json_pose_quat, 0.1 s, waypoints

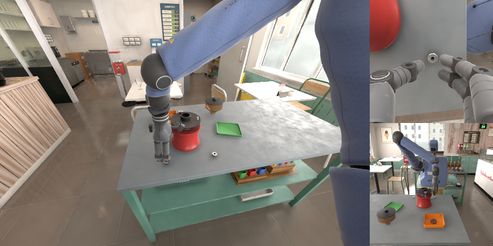R 530 26 913, 0 0 -100, -99 15 0, 26, tips 0 -25 177, 15 24 178, -15 24 178. Camera 143 -14 1336, 82 -10 -57, -12 -99 0
{"arm": {"position": [0.530, 0.026, 0.913], "rotation": [0.001, 0.652, -0.758, 0.001], "gripper": 0.026, "thumb": [0.000, -0.025, 0.177], "index": [0.015, 0.024, 0.178], "middle": [-0.015, 0.024, 0.178]}}

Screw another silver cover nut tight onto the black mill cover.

{"arm": {"position": [0.529, 0.027, 0.898], "rotation": [0.001, 0.685, -0.729, 0.000], "gripper": 0.025, "thumb": [0.000, -0.024, 0.177], "middle": [-0.015, 0.023, 0.178]}}
